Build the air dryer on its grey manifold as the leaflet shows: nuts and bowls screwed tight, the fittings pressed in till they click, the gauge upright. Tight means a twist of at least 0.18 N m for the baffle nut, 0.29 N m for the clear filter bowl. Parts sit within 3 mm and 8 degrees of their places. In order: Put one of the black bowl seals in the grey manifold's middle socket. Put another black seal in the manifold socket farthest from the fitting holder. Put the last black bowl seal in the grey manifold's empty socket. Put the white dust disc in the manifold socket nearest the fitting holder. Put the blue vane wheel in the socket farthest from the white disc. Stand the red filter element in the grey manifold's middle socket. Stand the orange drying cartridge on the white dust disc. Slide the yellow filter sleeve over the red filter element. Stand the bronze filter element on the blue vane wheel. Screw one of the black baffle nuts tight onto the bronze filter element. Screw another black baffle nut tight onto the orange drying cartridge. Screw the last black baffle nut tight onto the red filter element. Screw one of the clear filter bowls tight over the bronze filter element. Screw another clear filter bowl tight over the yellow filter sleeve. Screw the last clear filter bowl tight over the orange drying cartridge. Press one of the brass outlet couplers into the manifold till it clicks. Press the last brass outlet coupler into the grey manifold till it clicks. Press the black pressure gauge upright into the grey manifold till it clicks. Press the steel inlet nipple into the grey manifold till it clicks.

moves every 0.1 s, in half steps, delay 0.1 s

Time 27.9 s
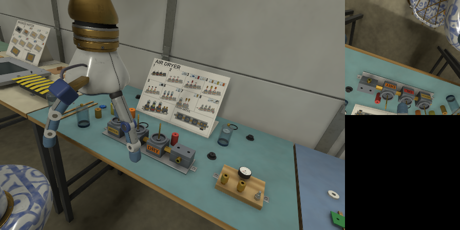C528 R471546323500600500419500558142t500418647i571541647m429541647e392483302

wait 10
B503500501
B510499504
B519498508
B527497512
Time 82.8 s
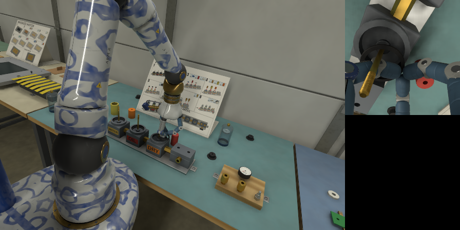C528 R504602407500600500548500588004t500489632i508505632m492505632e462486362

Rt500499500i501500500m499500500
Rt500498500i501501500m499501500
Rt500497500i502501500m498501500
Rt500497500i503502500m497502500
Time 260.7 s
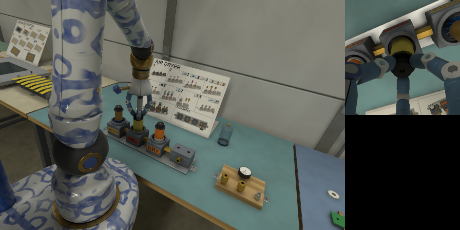C528 R475586414500600501492499600023t500482646i518509647m483511647e458482345

R499504498498606499500
R499504498498606499500
R499504498498606501500
R499504498498606501500
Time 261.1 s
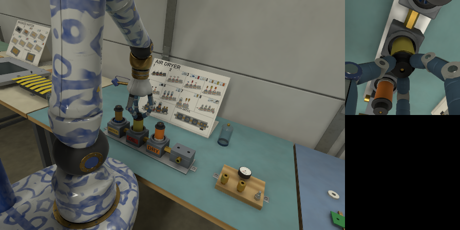C528 R475586414501600501567499575023t500482646i518509647m483511647e458482345

R499504498498606501500
R499504498499606502500
R499504498499606502500
R498504499498606501500
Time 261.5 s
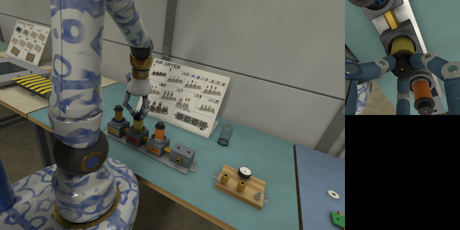C528 R475586413501600501600499504023t500482646i518509647m483512647e458482345

R498504499498606501500
R498504499499604502500
R498504499499604502500
R498504499499606502500
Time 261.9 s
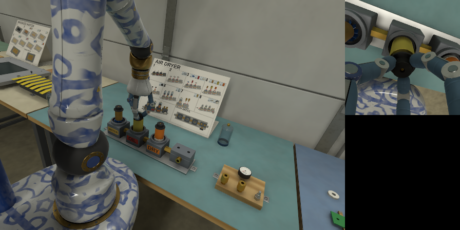C528 R475586413501600500572500431023t500482646i518509647m483512647e458482345

R498504499499606502500
R500504500499598502500
R500504500499562502500
hold
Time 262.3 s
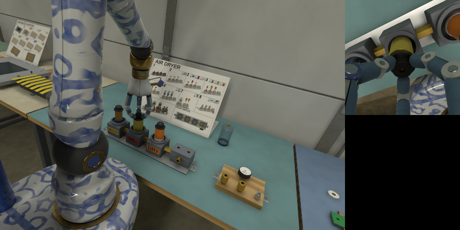C528 R475586413500600500507499400023t500482646i518508647m483511647e458482345

R500504500502504501500
hold
hold
Ri478490488m519487488
Rt500510495i484493492m514490492
